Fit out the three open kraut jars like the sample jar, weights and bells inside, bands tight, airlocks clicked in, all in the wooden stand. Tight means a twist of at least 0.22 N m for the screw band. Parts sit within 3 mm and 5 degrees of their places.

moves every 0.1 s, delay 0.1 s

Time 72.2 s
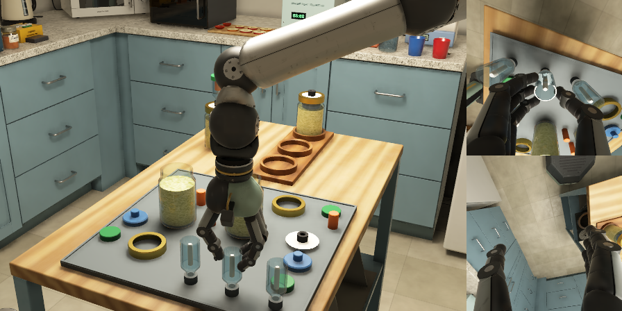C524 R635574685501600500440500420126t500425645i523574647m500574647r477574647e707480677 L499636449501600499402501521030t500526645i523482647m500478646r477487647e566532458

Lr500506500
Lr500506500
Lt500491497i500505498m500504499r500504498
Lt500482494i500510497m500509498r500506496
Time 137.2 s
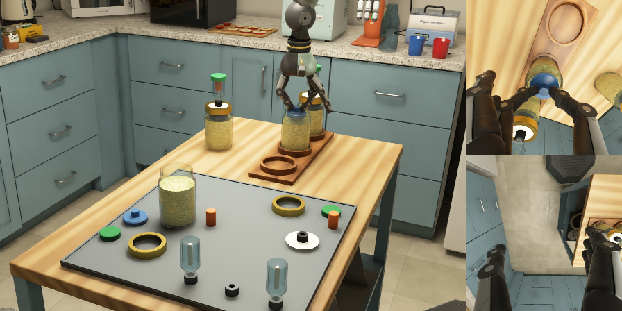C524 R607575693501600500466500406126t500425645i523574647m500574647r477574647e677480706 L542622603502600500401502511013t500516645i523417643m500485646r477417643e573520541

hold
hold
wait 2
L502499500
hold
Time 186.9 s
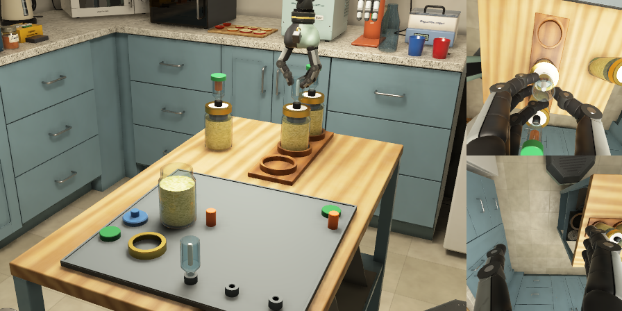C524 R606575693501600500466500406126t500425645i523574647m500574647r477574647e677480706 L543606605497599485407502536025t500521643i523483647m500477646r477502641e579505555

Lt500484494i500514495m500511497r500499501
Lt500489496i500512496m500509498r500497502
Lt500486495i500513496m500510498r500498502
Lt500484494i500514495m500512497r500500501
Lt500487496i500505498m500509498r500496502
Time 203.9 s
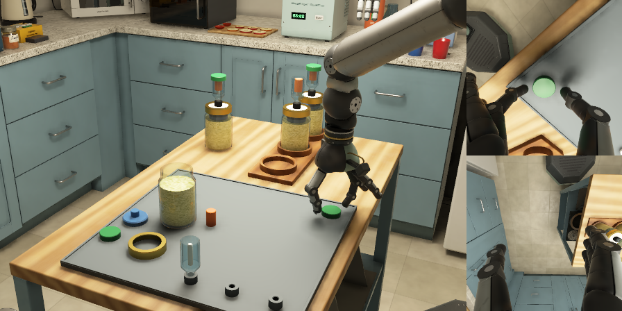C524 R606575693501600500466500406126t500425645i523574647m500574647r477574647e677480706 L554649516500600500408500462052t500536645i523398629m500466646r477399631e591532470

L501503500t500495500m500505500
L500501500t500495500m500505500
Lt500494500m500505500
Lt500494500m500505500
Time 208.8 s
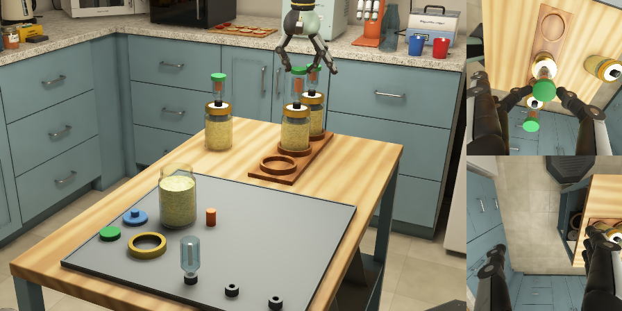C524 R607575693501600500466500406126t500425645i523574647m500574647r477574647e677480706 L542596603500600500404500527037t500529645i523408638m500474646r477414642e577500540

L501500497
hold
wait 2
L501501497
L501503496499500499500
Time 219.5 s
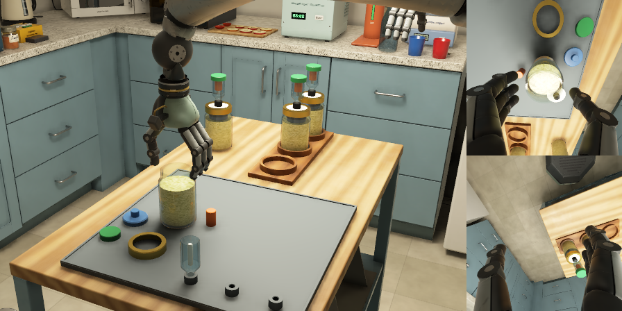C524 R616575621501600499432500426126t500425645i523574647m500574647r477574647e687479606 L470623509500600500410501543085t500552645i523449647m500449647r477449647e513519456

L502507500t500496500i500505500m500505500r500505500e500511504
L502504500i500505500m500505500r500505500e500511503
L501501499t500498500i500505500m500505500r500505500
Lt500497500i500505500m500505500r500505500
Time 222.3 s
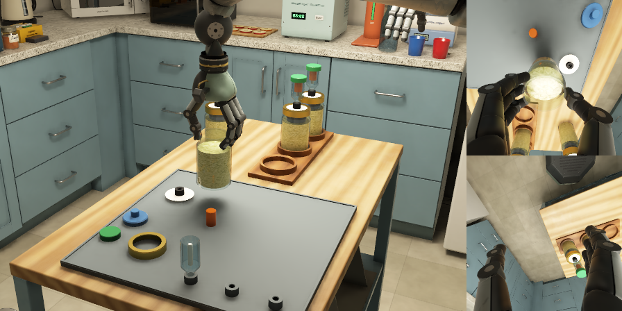C524 R616575621501600499432500426126t500425645i523574647m500574647r477574647e687480606 L491616533500600499409500541060t500539644i523469647m500461646r477469646e515518466

L535498536500499500500e511502535
L536498537e513502536
L535498537501499500500e515501536
L536498537e518496537
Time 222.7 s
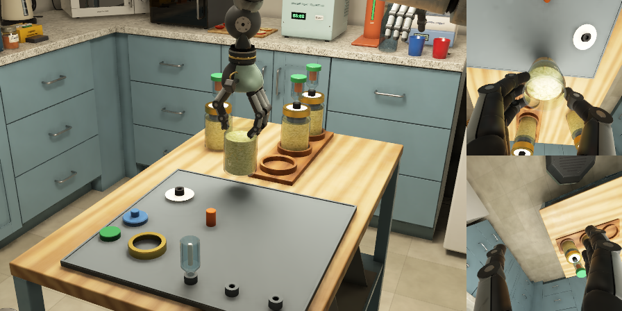C524 R616575621501600499432500426126t500425645i523574647m500574647r477574647e687479606 L506616549500600499408501540060t500539644i523469647m500461646r477469646e519518479

L535498536501499500500e521498539
L535498536501499500500e523502539
L533500533e524506537
L529500528500499500500
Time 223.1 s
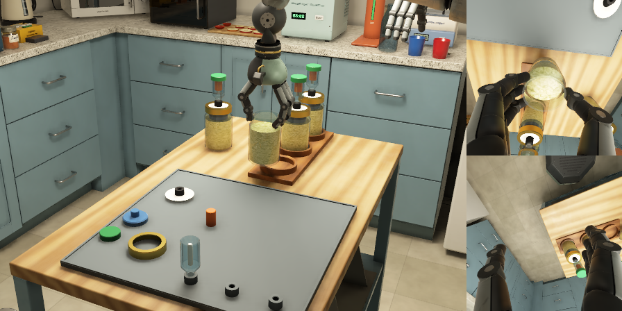C524 R616575621501600499432500426126t500425645i523574647m500574647r477574647e687479606 L521617565500600500408500538060t500539644i523469647m500461646r477469646e527518494

L522501521
L514503512
L508505505501500500500
L502502500
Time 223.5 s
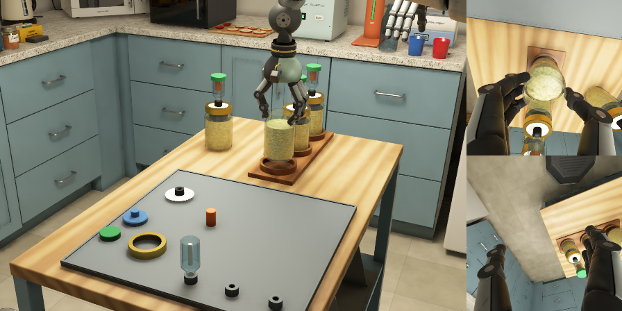C524 R616575621501600499432500426126t500425645i523574647m500574647r477574647e687479606 L529619574500600499407501537060t500539644i523469647m500461646r477469646e535520504

hold
hold
L501497498
hold
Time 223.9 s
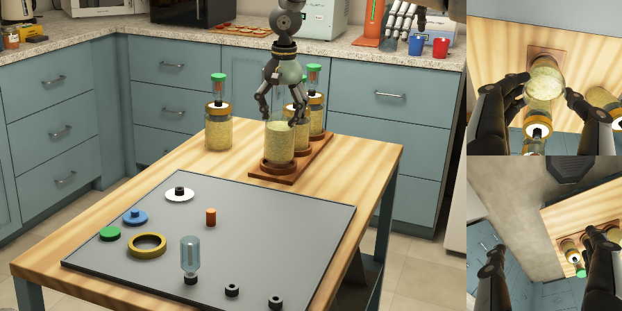C524 R616575621501600499432500426126t500425645i523574647m500574647r477574647e687479606 L529620574500600500407500537060t500539644i523469647m500461646r477469646e535521504

hold
hold
L500497497
L500497497
L500497497
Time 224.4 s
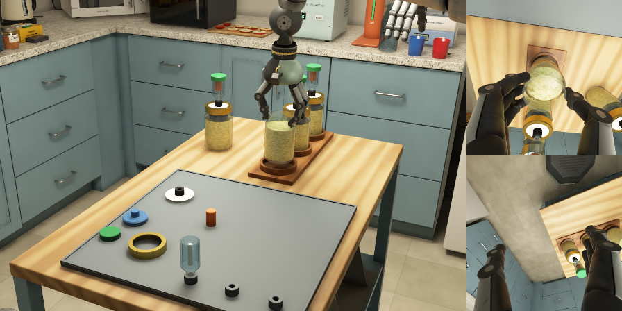C524 R616575621501600499432500426126t500425645i523574647m500574647r477574647e687479606 L529620574500600500407500537060t500539644i523469647m500461646r477469646e535521504

hold
hold
L500500498
L500503499
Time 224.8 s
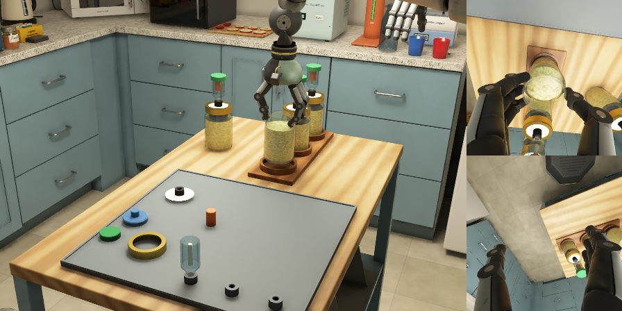C524 R616575621501600499432500426126t500425645i523574647m500574647r477574647e687479606 L529620574500600500407500537060t500539644i523469647m500461646r477469646e535521504

L500506498
L501508498
L500509498
L500507499
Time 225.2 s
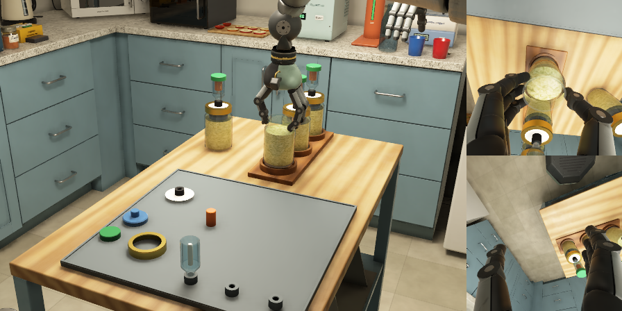C524 R616575621501600499432500426126t500425645i523574647m500574647r477574647e687479606 L529623574501600500407501537060t500539644i523469647m500461646r477469646e535523505

L500504498
L501501497
hold
hold
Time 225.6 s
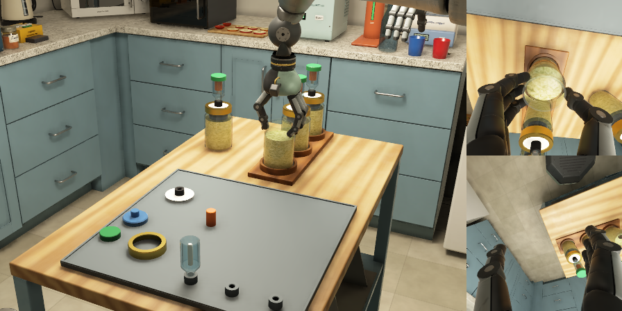C524 R616575621501600499432500426126t500425645i523574647m500574647r477574647e687479606 L529626574501600500407500537060t500539644i523469647m500461646r477469646e535525505

L500500498t500479496i500509498r500507499
Lt500485500i500502501m500507501r500500502
Lt500502505i500476503m500495503r500475504
Lt500524504i500445493m500477503r500444493
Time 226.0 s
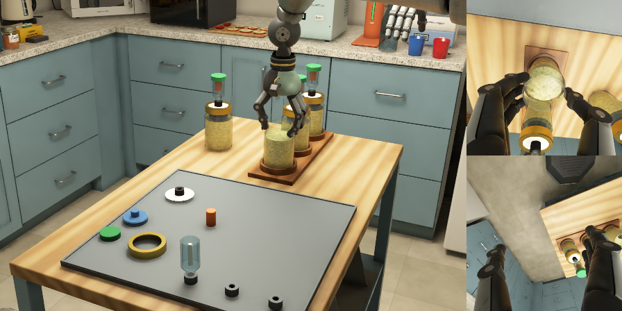C524 R616575621500600499432500426126t500425645i523574647m500574647r477574647e687479606 L529626574501600500407500537061t500539645i523466648m500460647r477467648e535525505

Lt500534500i500437482m500472500r500437482
Lt500531497i500460484
Li500482490m500485497
Lt500507498i500492495r500493494
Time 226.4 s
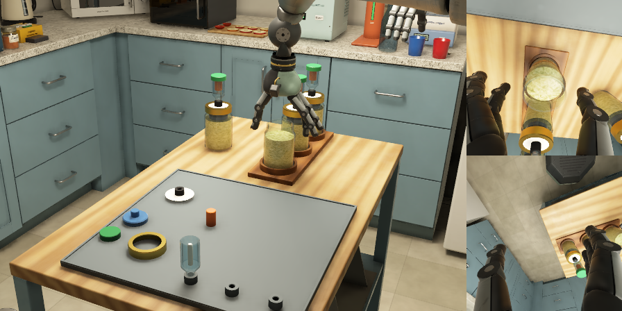C524 R616575621501600499432500426126t500425645i523574647m500574647r477574647e687479606 L529626574500600500407500537119t500570647i523405635m500433648r477403634e535525505

Lt500504498i500494495r500496496
Lt500500498m500500499
L500494498t500497499m500505500
L500488498t500493499m500508499
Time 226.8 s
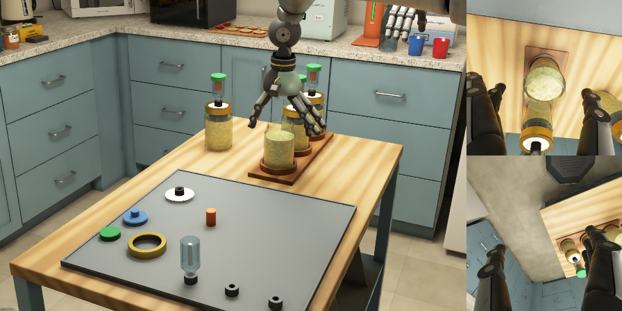C524 R616575621501600499432500426126t500425645i523574647m500574647r477574647e687479606 L529626574500600500407500537126t500573646i523401632m500428647r477398629e535525505

L500482498t500491500m500510500
L499479496500499499500t500490500m500510500
L493481491501498499500t500491500m500510500
L485486485501497499500t500493500m500511500
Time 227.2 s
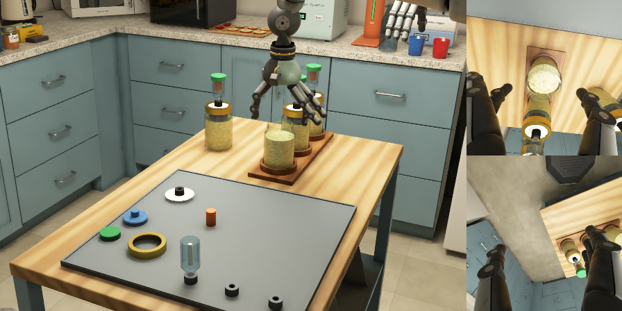C524 R616575621500600499432500426126t500425645i523574647m500574647r477574647e687479606 L529620574501600500407501537108t500564645i523401633m500439647r477397629e534521504

L476489479502496499500t500494500m500511500
L470491474502495499500t500494499m500511500
L466493470503494499500t500493499m500511500
L463494468503493500500t500492500m500511500e483495470
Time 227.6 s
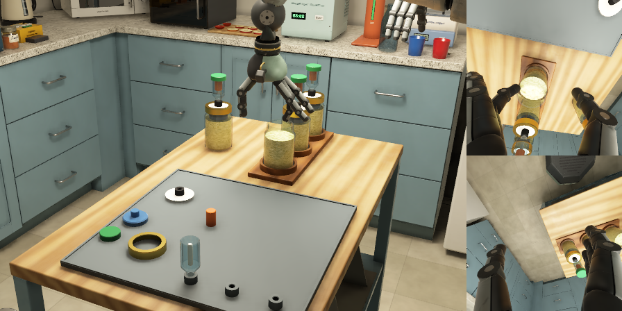C524 R616575621500600499432500426126t500425645i523574647m500574647r477574647e687479606 L517615565502600503405501530084t500555645i523401633m500454647r477397629e527519494

L464496468503493500500t500492500m500512500
L463497468503493499500t500491500m500512500
L464498468503494499500t500491500m500512500
L463499467502493500500t500491500m500511500
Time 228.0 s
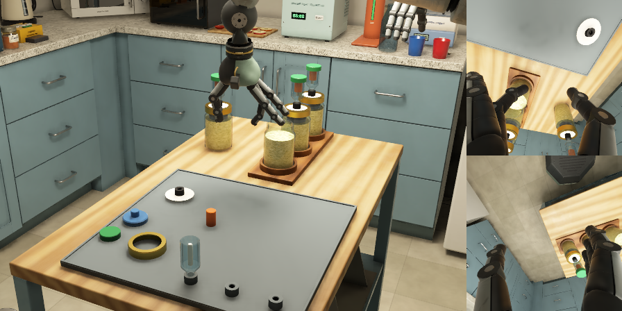C524 R616575621500600499432500426126t500425645i523574647m500574647r477574647e687480606 L503613553502600507402500521064t500548645i523401633m500466647r477397629e520517479

L462500467503493500500t500491500m500506500
L463501467503494500500t500490500m500504500
L464503467503494500500t500489500
L464504468503493500500t500488500
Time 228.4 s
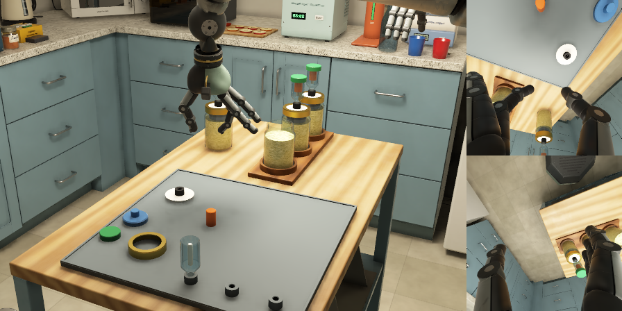C524 R616575621500600499432500426126t500425645i523574647m500574647r477574647e687480606 L484614538501599512401500511043t500536645i523401633m500476647r477397629e515518466

L465507469503493500500t500497499m500505499r500500501
L466509470503493500500t500491497i500498499m500515495r500503503
L466512469503493500500t500497500i500496496m500499500r500501500
L466515469503494500500t500496500i500497497m500501500e498509495
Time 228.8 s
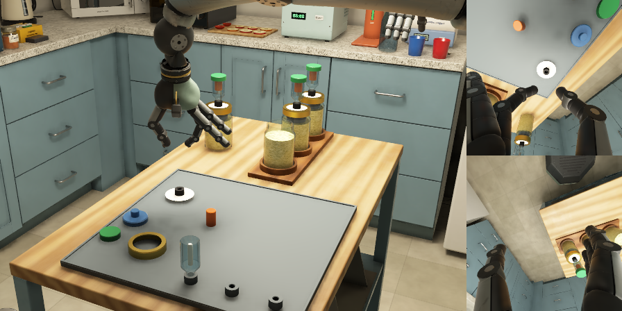C524 R616575621501600499432500426126t500425645i523574647m500574647r477574647e687480606 L471617526501599516400500501029t500529645i523401632m500482645r477397629e514522458

L467519470503494501500t500499501i500497497m500492502r500496496
L469522472503493501500r500496496
L474527475503493501500
L478529479503494501500
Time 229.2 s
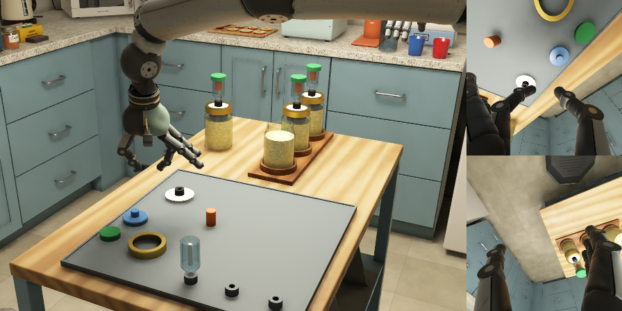C524 R616575621501600500432500426126t500425645i523574647m500574647r477574647e687479606 L454627512499598521400501490030t500526645i523398629m500478646r477401632e513527455

L484530485502495501500
L491527491502496501500
L497521496501497501500r500496496
L500514498501498501500
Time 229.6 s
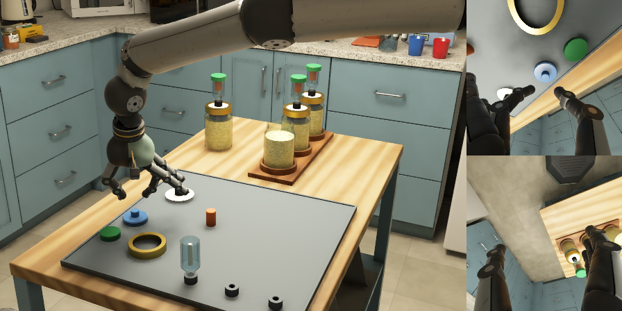C524 R616575621501600500432500426126t500425645i523574647m500574647r477574647e687479606 L448639507497597523401501484031t500526645i523397629m500477646r477401633e514537458

hold
L502501499r500496496
hold
hold
Lr500496496
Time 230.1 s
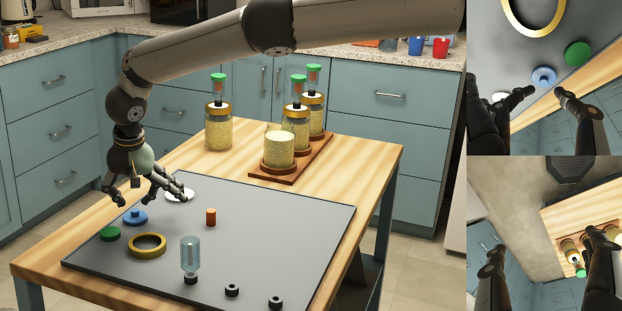C524 R616575621501600500432500426126t500425645i523574647m500574647r477574647e687479606 L448642507496597524402500483031t500526645i523397629m500477646r477402633e514540458

hold
L503498500
L504498501r500494494
hold
Lr500496496
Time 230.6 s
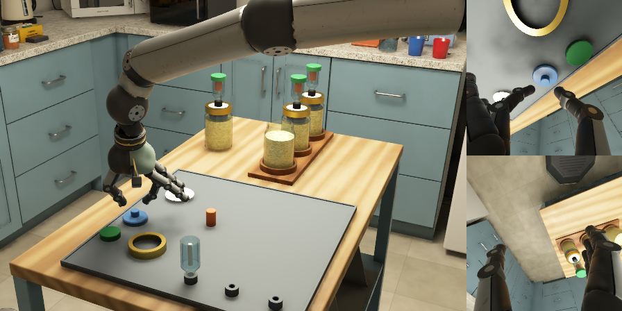C524 R616575621501600499432500426126t500425645i523574647m500574647r477574647e687479606 L448642507496597524402500483031t500526645i523397629m500477646r477402633e514540458

Lr500496496
hold
L501500499r500496496
L501502499
L502505499
L502508499
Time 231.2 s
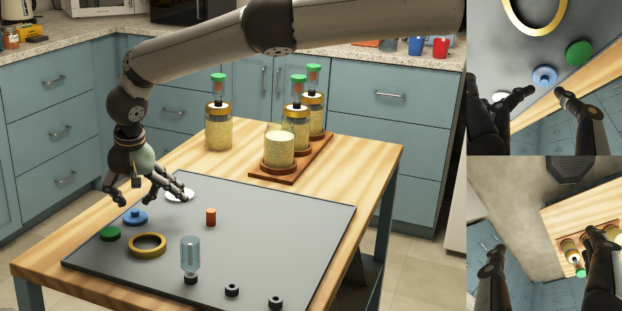C524 R616575621501600500432500426126t500425645i523574647m500574647r477574647e687479606 L448643507496597524402500483031t500526645i523397629m500477646r477402633e514540459

L502509499t500497500m500503500
L502508500t500495500m500505500
L502507499t500495500
L501504499t500495500m500505500
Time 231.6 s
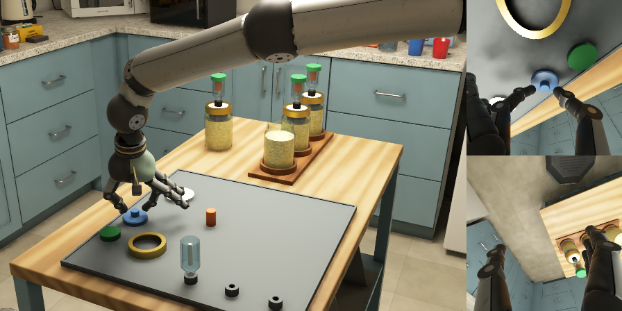C524 R616575621501600500432500426126t500425645i523574647m500574647r477574647e687479606 L448647507496597524402500483026t500523645i523397629m500479646r477402633e515543461

L502501499t500495500m500505500
Lt500495500m500505500
Lt500495500m500505500
Lt500499500m500501500
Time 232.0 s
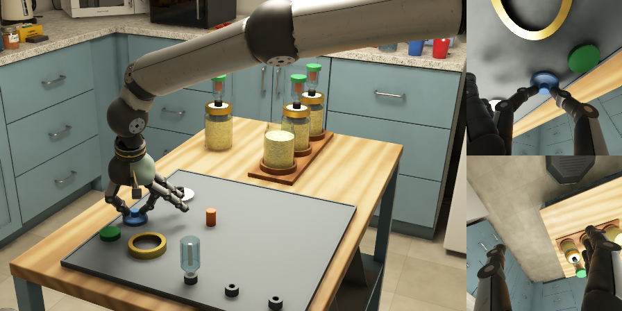C524 R616575621501600500432500426126t500425645i523574647m500574647r477574647e687479606 L448648507496597524402500483016t500518645i523397629m500484647r477402633e516545462

Lt500497499i500502502m500506498r500497497
L502500499t500495498i500505504m500509496r500500499
Li500506505r500502502
Lt500494498i500506505m500509497r500503502
L502496499i500506505r500502502
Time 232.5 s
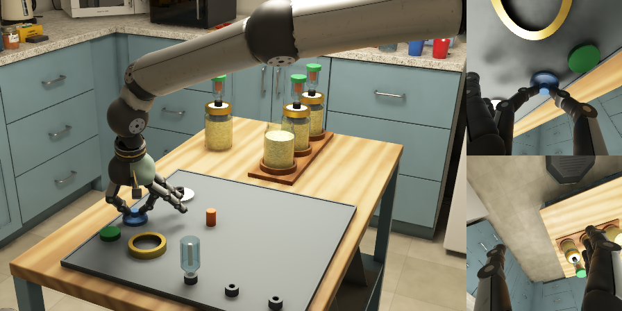C524 R616575621501600499432500426126t500425645i523574647m500574647r477574647e687479606 L448648507496597524402500483014t500517645i523401632m500485646r477405636e516545462

L502491499i500507505r500502502
L503482500500501500500i500507504r500504503
L507472503i500507504r500502502
L513464507500502500500i500507504
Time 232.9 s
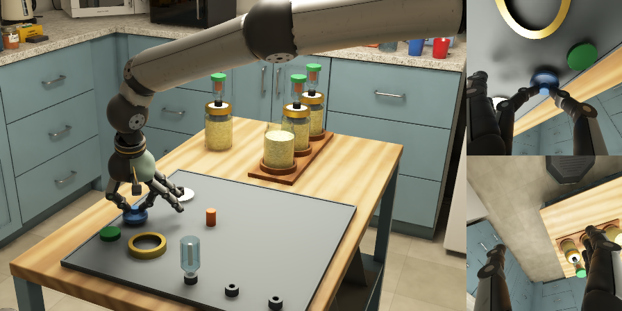C524 R616575621501600499432500426126t500425645i523574647m500574647r477574647e687479606 L448645507496597524401500483013t500517645i523409638m500485647r477408638e515542460

L520460514500503500500
L527462520500503500500i500505503
L532466525500503500500r500501501
L535470527500503499500
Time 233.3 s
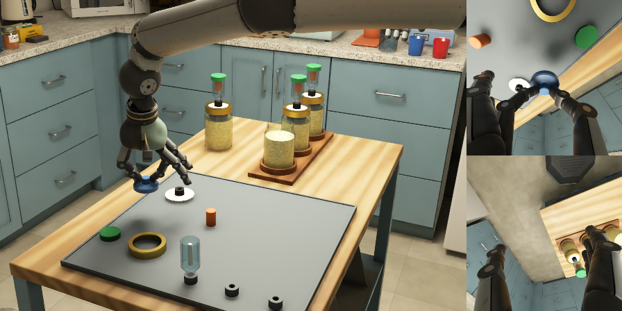C524 R616574621501600500432500426126t500425645i523574647m500574647r477574647e687479606 L456629513496597524401499486013t500517645i523416642m500485647r477409639e513531451

L537474529500503499500e500484503
L538479530500503500500r500499500
L539482531500503500500
L541484532500504499500
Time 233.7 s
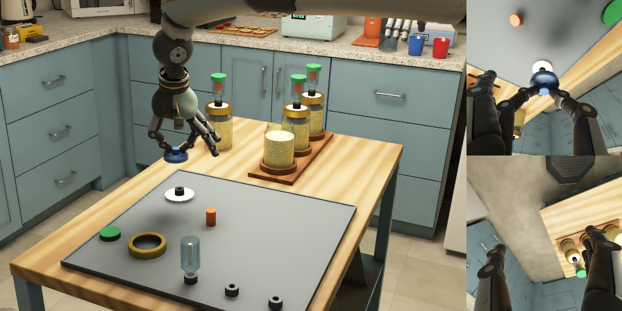C524 R616575621501600499432500426126t500425645i523574647m500574647r477574647e686479606 L471618526497597524400500491013t500517645i523418643m500485647r477410639e513524449

L541486532500504499500
L540489532500503500500
L541491534500503500500
L542493533500503499500e504495527
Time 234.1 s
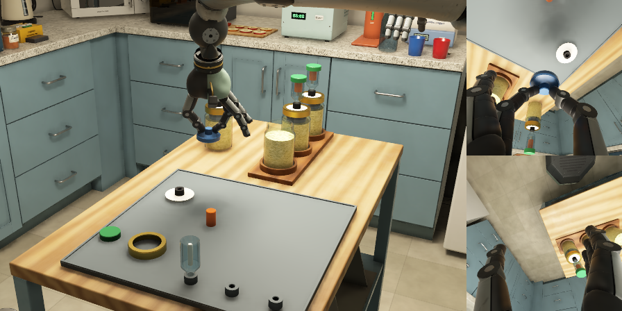C524 R616575621501600499432500426126t500425645i523574647m500574647r477574647e687479606 L488613540499597524400500496013t500517645i523418643m500485647r477410639e513522455

L541495532500503499500
L542496532500503500500
L543499532500503500500
L541500532500503500500
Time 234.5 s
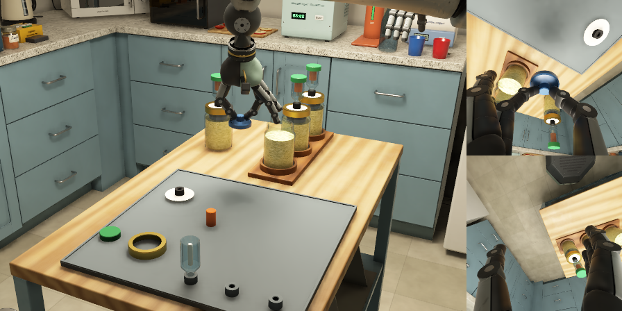C524 R616575621501600499432500426126t500425645i523574647m500574647r477574647e687479606 L506611555501597524400500500013t500517645i523418643m500485647r477410639e515520466

L539501532501503500500
L536501529501503500500
L531503523500502500500
L523504517500502500500e511501524
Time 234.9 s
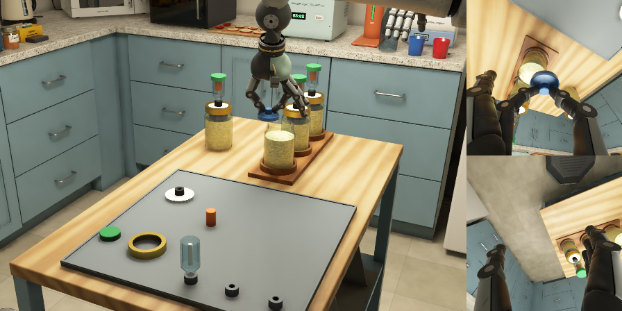C524 R616575621501600499432500426126t500425645i523574647m500574647r477574647e687479606 L523611569501597525400500505013t500517645i523418643m500485647r477410639e519522479

L513507508
L506506503
L501503499
hold
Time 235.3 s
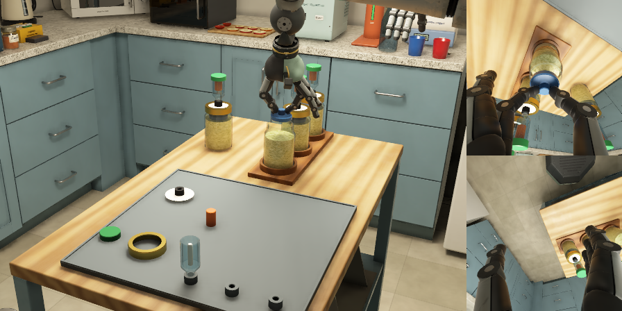C524 R616575621500600499432500426126t500425645i523574647m500574647r477574647e687480606 L530614574502597524400500506013t500517645i523418643m500485647r477410639e522523486

L500499498
hold
hold
L500499498
L499499498
